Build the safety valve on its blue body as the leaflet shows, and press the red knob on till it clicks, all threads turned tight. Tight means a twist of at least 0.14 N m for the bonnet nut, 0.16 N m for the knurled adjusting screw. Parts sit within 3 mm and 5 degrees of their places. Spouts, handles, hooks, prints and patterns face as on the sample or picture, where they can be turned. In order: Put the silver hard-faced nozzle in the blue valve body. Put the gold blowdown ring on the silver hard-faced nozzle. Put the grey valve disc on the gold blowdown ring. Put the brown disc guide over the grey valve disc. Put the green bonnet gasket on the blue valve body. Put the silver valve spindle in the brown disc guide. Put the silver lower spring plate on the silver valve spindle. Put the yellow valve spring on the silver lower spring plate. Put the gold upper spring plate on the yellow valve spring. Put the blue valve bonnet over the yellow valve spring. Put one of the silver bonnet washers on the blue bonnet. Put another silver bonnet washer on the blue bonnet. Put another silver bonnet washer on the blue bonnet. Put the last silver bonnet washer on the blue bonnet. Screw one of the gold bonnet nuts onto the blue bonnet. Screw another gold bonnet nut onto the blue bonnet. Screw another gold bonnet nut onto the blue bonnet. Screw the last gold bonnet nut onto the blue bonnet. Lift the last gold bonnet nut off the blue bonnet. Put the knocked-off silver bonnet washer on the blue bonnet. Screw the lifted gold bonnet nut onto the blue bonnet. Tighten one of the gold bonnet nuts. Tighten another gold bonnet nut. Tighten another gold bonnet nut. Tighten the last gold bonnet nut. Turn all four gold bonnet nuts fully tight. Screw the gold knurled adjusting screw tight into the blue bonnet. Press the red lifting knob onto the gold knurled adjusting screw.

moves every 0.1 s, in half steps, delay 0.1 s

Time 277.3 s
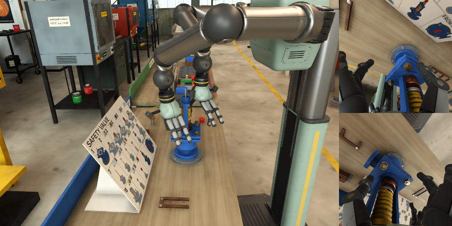C525 R525624500495600496565500424099t500440645i523602629m500557647r477602629e515524568 L498628478512599506461500592100t500559645i523398629m500442647r477399630e534521426

hold
hold
hold
hold
hold
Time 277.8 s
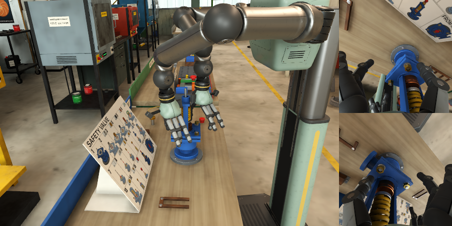C525 R525627499495600495565500424099t500440645i523602629m500557647r477602629e515526567 L498628478512599506461500592100t500559645i523398629m500442647r477399630e534521425

R508506500 L507504496
R516514499 L513510493
R520512500 L518508496
R521504505 L523502500
R527500513 L530500505
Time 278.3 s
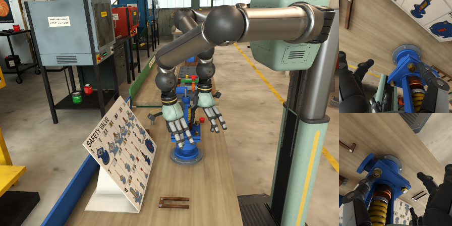C525 R528629499495600496565500424099t500440645i523602629m500557647r477602629e515528566 L500630476512599506461500592100t500559645i523398629m500442647r477399630e535522424

R535498516 L537500506
R542498506 L540498495t500498501
R541498488 L534498478
R527498471t500504501e506498466 L518498466t500496501
R509498466 L498500463t500495501
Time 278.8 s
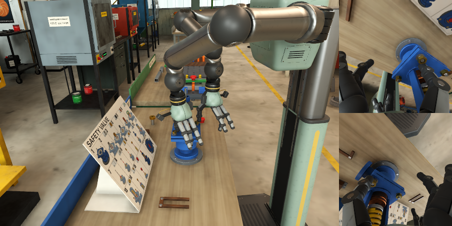C525 R537629499495600495565500424101t500439645i523602629m500557647r477602629e515529564 L509630475512599505461500592103t500563644i523398629m500442647r477399630e538522419

R485498473t500502500 L476500476t500496501
R469500483t500500499 L463498491
R462500501t500499500 L463498514t500499500
R467498518 L470498526t500502500
R478498532 L488496537t500505499
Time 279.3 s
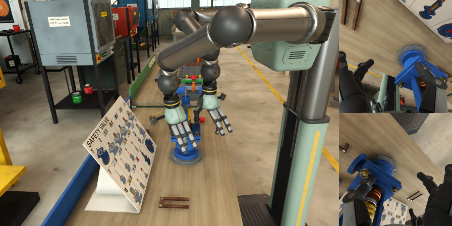C525 R531629494495600496565500424096t500444645i523602629m500557647r477602629e516528560 L501630471512599506461500592094t500554646i523398629m500442647r477399630e538522419

R494498539t500495499 L506496538t500506499
R515498536t500495499 L525496529t500506499
R535498525t500496499 L539498515t500505499
R545498506 L544498494
R541498488 L537498478
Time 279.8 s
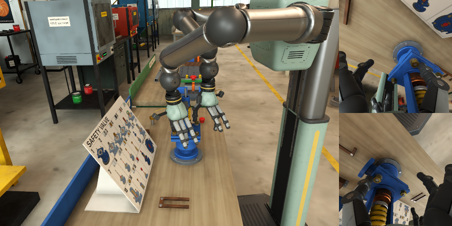C525 R533629502495600495565500424102t500438644i523602629m500557647r477602629e515528567 L505630478512599505461500592103t500562645i523398629m500442647r477399630e536523422

R526500475t500501500 L519498468t500499500
R509500469t500502500 L498500466t500498500
R486500474t500503501 L476500476t500497500
R469500483 L461498488
R460500499 L456498509t500499500
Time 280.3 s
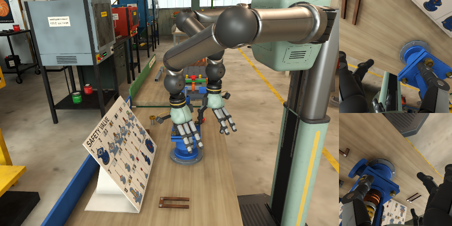C525 R536629494495600496565500424099t500441645i523602629m500557647r477602629e516529560 L506630470512599506462499592099t500559645i523398629m500442647r477399630e540523416

R463500514 L464498526
R474498531t500496499e492486527 L482496539t500504500
R492498538t500495499e494488528 L504496541t500505500
R514498537t500494499e494498525 L525496532t500504500
R534498526t500496499 L538498516t500503500
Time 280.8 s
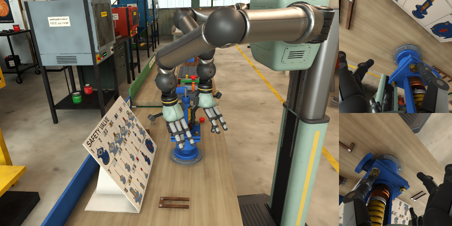C525 R528629499495600495565500424099t500441645i523602629m500557647r477602629e515527565 L501630476512599505461500592100t500560645i523398629m500442647r477399630e535523422

R544496508 L540498495t500501500
R541498491 L536500479
R527500476t500501500 L519500468t500498500e515492478
R512500469t500502500 L501500466
R491500473 L479498476t500497500
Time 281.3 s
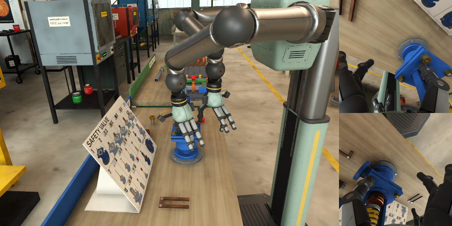C525 R537629498495600496565500424102t500438644i523602629m500557647r477602629e516528563 L509630472512599505462500592102t500562645i523398629m500442647r477399630e539523417

R472500480t500502501 L465498490
R460500497 L459498509
R460500513 L466498525t500501500
R470500529t500497500 L480498536t500503500
R489498538t500495499 L499498540t500505500
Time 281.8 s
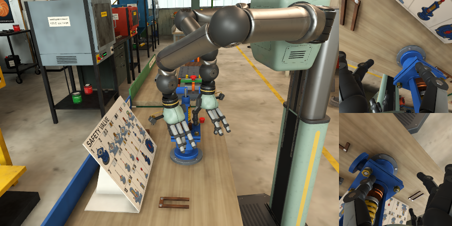C525 R529629495495600495565500424096t500444646i523602629m500557647r477602629e516528561 L500630472512599506461500592096t500556645i523398629m500442647r477399630e537522420

R514498537t500495499 L521496533
R531498529t500496499 L538496519t500504500
R542498512 L544498499t500502500
R541498494 L538500482
R530500476t500501500 L523500469t500498500
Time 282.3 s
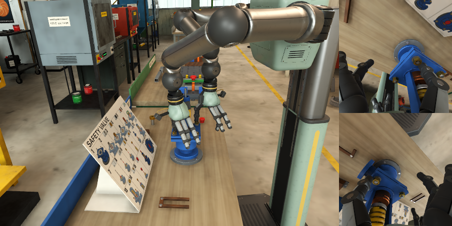C525 R535629501495600495565500424102t500438644i523602629m500557647r477602629e515529566 L507630477512599505461500592104t500563645i523398629m500442647r477399630e536523421

R515500469t500502500 L503500466t500497500
R492500472 L481500474t500496500
R475500480t500502500e502494484 L466498488
R462500495 L459498506
R462500512 L463498522
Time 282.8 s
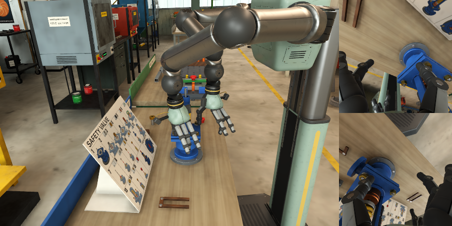C525 R534630493495600496565500424098t500442645i523602629m500557647r477602629e517529559 L504630469512599506461500592097t500557645i523398629m500442647r477399630e539523417

R470498526t500497500 L478496535t500503499
R485498537t500495500 L499498540t500504499
R509498538t500494500 L521498533t500504499
R529498530 L535496519
R542498512 L541498499t500501500e509498486
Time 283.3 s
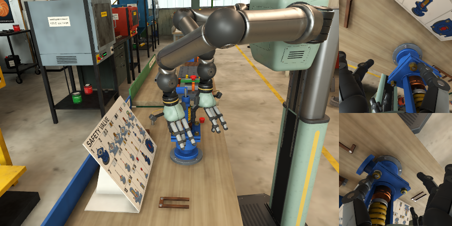C525 R530630500495600495565500424101t500439645i523602629m500557647r477602629e515528566 L502630477512599505461500592101t500561644i523398629m500442647r477399630e535524422

R541500496 L538498482e515496478
R531500481t500502500 L525500471t500498501e515494478
R517500469 L506500466t500497501e513498482
R495498469t500503500 L485498473t500497501
R478498477 L469498483t500498501
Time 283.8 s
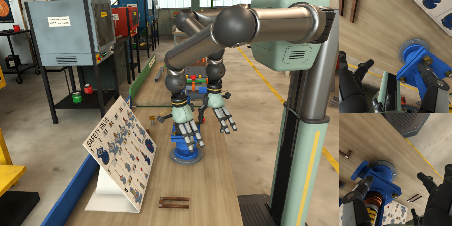C525 R538630496495600496565500424101t500439645i523602629m500557647r477602629e516529561 L509630471512599505462500592101t500560645i523398629m500442647r477399630e539522417

R462498492 L459498504
R460500508 L461498521
R470500526 L478498535
R484498538t500496500e491490531 L497498540t500505499
R505498540t500495500 L516498534
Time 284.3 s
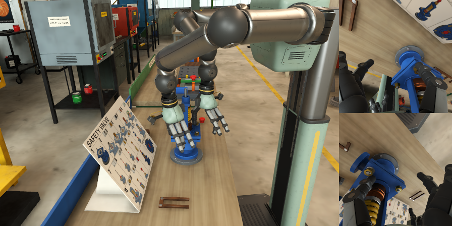C525 R528630497495600495565500424097t500443645i523602629m500557647r477602629e515528564 L500630475512599506461500592098t500558646i523398629m500442647r477399630e535523422

R525498532 L534496523t500503499
R541500516 L542498504
R542498498 L540498487
R534500481 L527500471
R519500471t500502500 L509500466t500498500
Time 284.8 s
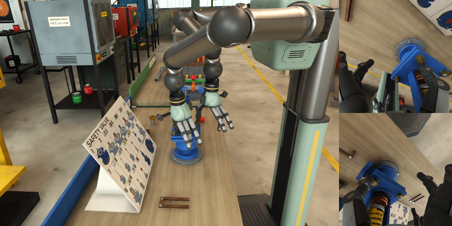C525 R536629500495600496565500424102t500438645i523602629m500557647r477602629e515528565 L508630476512599505461500592103t500562644i523398629m500442647r477399630e537523420

R498498469 L486498471t500497500
R479498476t500502500 L472498483
R463500491 L460498499
R459500506 L462498518t500501500
R467498523 L473496532t500503500
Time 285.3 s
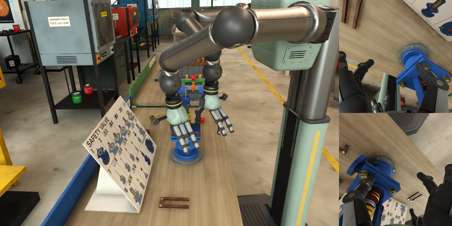C525 R531630494495600496565500424095t500444646i523602629m500557647r477602629e516529561 L502630470512599506461500592096t500556645i523398629m500442647r477399630e537523419

R481498535t500495499 L491496539t500505500
R504498538 L515498536t500505500
R522498534t500495499 L531498526
R526496524 L531494515t500502500
R518494516 L522494509
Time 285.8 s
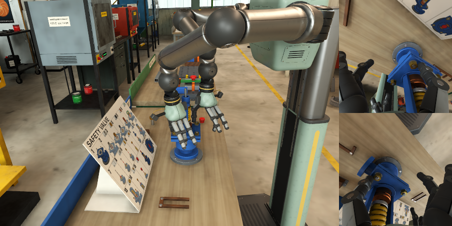C525 R531629501495600495565500424101t500439644i523602629m500557647r477602629e515528566 L503630478512599505461500592102t500562645i523398629m500442647r477399630e535523422

Rt500501500 L510496504t500499500
Rt500502500 Lt500498500
L500498503
R503498503
hold
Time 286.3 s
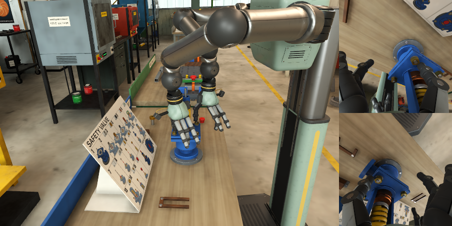C525 R532629502495600496565500424100t500440644i523602629m500557647r477602629e515528568 L505630478512599506461500592101t500560645i523398629m500442647r477399630e536523422

hold
Re500492500 L503498503
R503498503 L503498503e497496506
hold
R503498503
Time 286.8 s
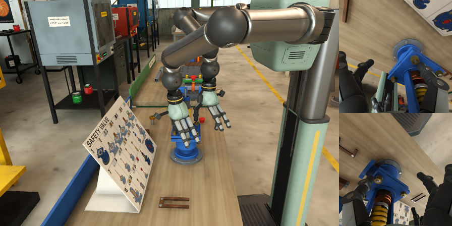C525 R533629502495600495565500424100t500440644i523602629m500557647r477602629e515527567 L505629478512599506461500592100t500560645i523398629m500442647r477399630e536523422

hold
hold
L506498497
L510500490
R507500499 L519500482
R514502492 L522500473
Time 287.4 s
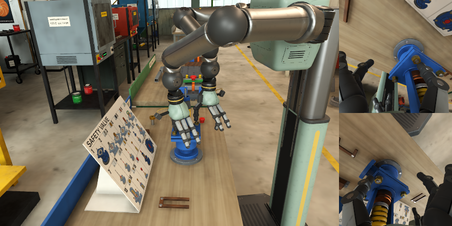C525 R533629502495600496565500424100t500440644i523602629m500557647r477602629e515527567 L506630477512599506461500592101t500561645i523398629m500442647r477399630e536523421

R526502486 L510500468
R530502482 L492500469t500497501
R519500473t500501501 L472498483
R500500472 L459498498t500499500
R481500477 L462498518
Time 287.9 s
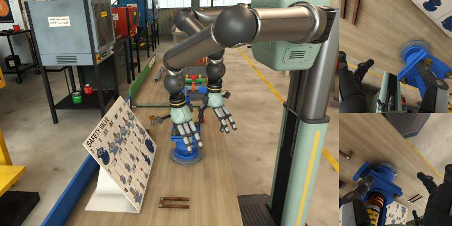C525 R538629498495600496565500424100t500440645i523602629m500557647r477602629e516528562 L506630470512599506462500592098t500558646i523398629m500442647r477399630e539522417

R468500490 L473500532
R465498506 L492498541t500507499
R466498522t500497499 L513498540t500508499
R480498534t500493499 L532498527t500508499
R501500541t500492498 L545498509
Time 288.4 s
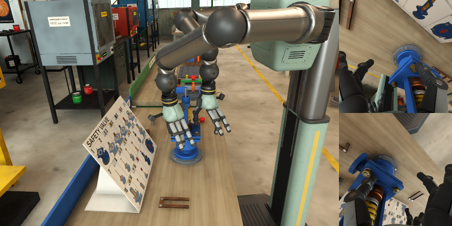C525 R530630495495600495565499424093t500446646i523602629m500557647r477602629e516528562 L501630476512599506461500592099t500559645i523398629m500442647r477399630e535523423

R523500536t500492498 L543498489
R539500520 L532498475
R541498502 L510500468t500498500
R534498486 L491500470t500497500
R520500475t500502501 L471500481t500497500
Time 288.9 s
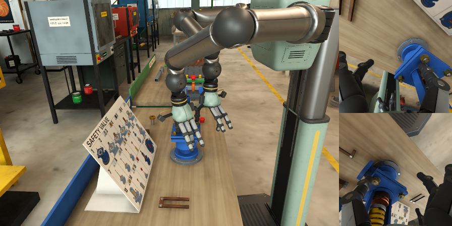C525 R535630501495600495565500424103t500437644i523602629m500557647r477602629e515529566 L509630473512599506462499592104t500563644i523398629m500442647r477399630e539523417

R502500470t500503501 L456498495t500498500
R482500476 L456498518
R468498487 L468498533
R465498504 L489496544t500506500
R467498521 L512496541t500506500
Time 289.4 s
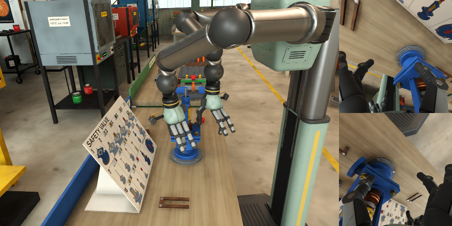C525 R534630494495600496565500424097t500442645i523602629m500557647r477602629e516529560 L500630472512599505461500592095t500555645i523398629m500442647r477399630e536523421

R478500535 L532498527t500506500
R497500540t500493499e492492530 L544498511
R519500537t500492499 L541498491
R538500525t500495499 L530498476t500498500e514494480
R542500506 L512500469t500497500
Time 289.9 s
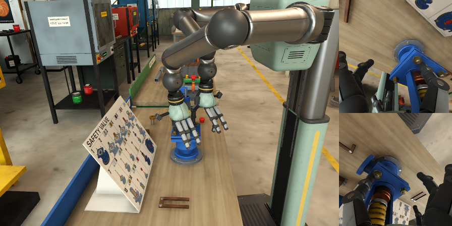C525 R530630500495600495565500424101t500438645i523602629m500557647r477602629e515528566 L507630476512599505461500592104t500564645i523398629m500442647r477399630e537524419

R536500488 L491498470t500497500
R523500475t500502500 L471498481t500497500
R506498469t500503501 L456498495
R485498476 L457500516
R471500487 L470500532
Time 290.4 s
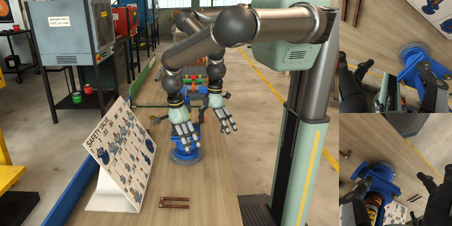C525 R538630496495600496565500424101t500439644i523602629m500557647r477602629e516529561 L504630470512599506462499592097t500557645i523398629m500442647r477399630e538523418

R463498502 L491498542t500506499
R464498518 L512496541t500507499
R475498532t500495499 L531496529t500507499
R494498539t500493499 L542498512
R516500537t500492498 L540498492
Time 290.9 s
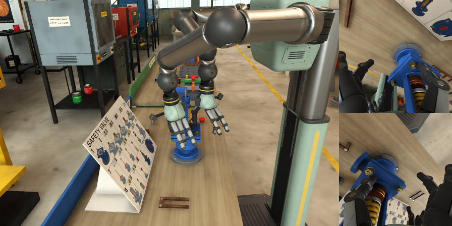C525 R529629497495600495565500424096t500444646i523602629m500557647r477602629e515528565 L504630477512599506461500592102t500562644i523398629m500442647r477399630e536523421

R536500526 L530498476
R542500506e499500490 L512500469t500499501
R537500489 L493500470t500498501
R523500478t500502501 L473498481t500497501
R509500472t500503501 L458498494t500497501
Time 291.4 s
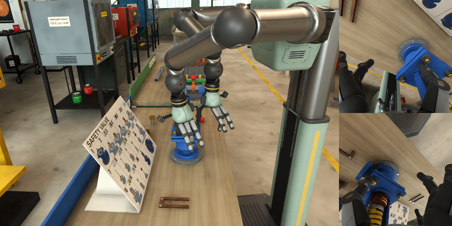C525 R536630500495600495565500424102t500437644i523602629m500557647r477602629e515528564 L509630472512599506462499593103t500563644i523398629m500442647r477399630e539523416

R486498474 L453500512t500499500
R472498483 L466500531
R475496491 L477496534t500506499
R485494495 L488494528t500508499
R494494500 L497494514t500506499
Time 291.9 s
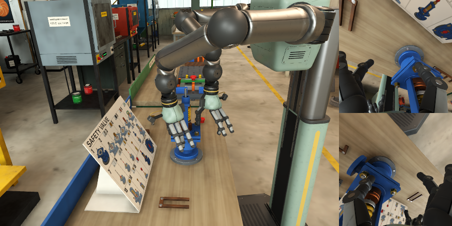C525 R533630493495600496565500424097t500443645i523602629m500557647r477602629e516529560 L500630474512599506461499592097t500556645i523398629m500442647r477399630e536523422

Rt500497499 L501496504t500502500
Lt500499500
Lt500499500
hold
hold
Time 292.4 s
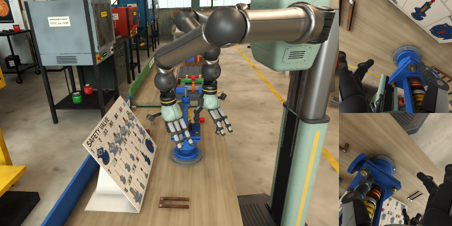C525 R532629493495600496565500424099t500440645i523602629m500557647r477602629e517528559 L499630475512599506461500592100t500560645i523398629m500442647r477399630e535523423

R500500503 L501498504
hold
hold
hold
R497500508
R493502515
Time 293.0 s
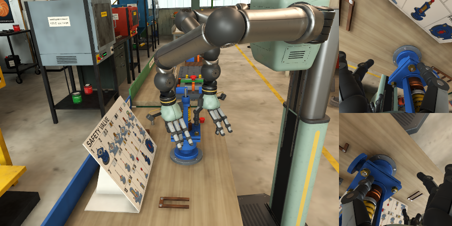C525 R532629493495600496565500424099t500440645i523602629m500557647r477602629e517528560 L499630475512599506461500592100t500560645i523398629m500442647r477399630e535523423

R487502524
R484500532
R498500538t500497500
R518500536
R535500522
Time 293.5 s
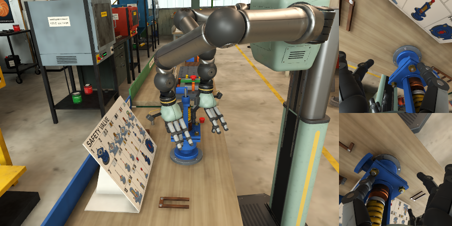C525 R529629499494600495565500424099t500441645i523602629m500557647r477602629e515528565 L499630475512599506461500592100t500560645i523398629m500442647r477399630e535523423

R541500505
R537500486
R524498474
R503498469t500501500e506494469
R483498474e505494479
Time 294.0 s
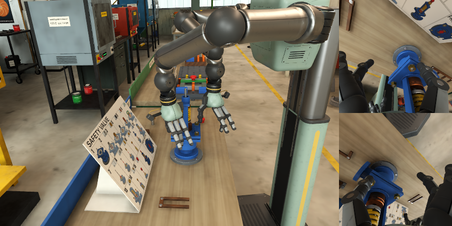C525 R537630498495600496565500424101t500439645i523602629m500557647r477602629e516530562 L499629475512599506461500592100t500560645i523398629m500442647r477399630e535523423

R466498488
R460500502t500499500
R464500521
R475502535t500493500
R498502541t500492499
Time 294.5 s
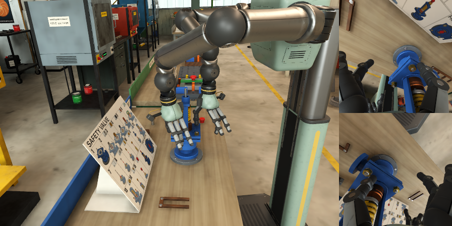C525 R530629495495600495565500424093t500446645i523602629m500557647r477602629e516528562 L499630475512599506461499592100t500560645i523398629m500442647r477399630e535523423

R521500539t500492499
R539500520
R544500502t500499500
R534498484t500502500
R520498472
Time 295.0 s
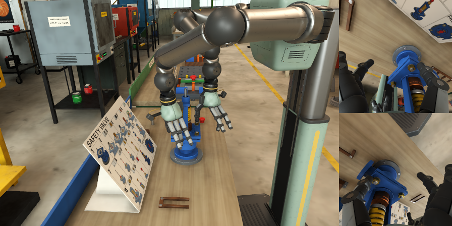C525 R535630501495600495565500424102t500437645i523602629m500557647r477602629e515529565 L499629476512599505461500592100t500560645i523398629m500442647r477399630e535523423

R499498470
R481498474t500502501
R462498487t500503501
R456500504e494492514
R466502522e492492527
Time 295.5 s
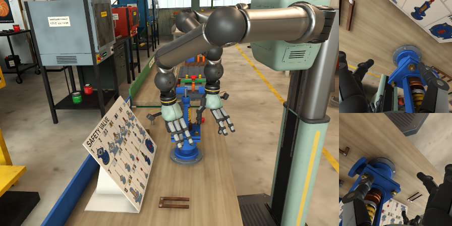C525 R534629494495600496564500423097t500443645i523602629m500557647r477602629e516529560 L499629475512599506461500592100t500560645i523398629m500442647r477399630e535523423

R477502536t500493499e491492534
R491498537t500492499e491498531
R494498534t500488498e494496525
R500498517t500492498e497498514
R501496504t500498500e500500503
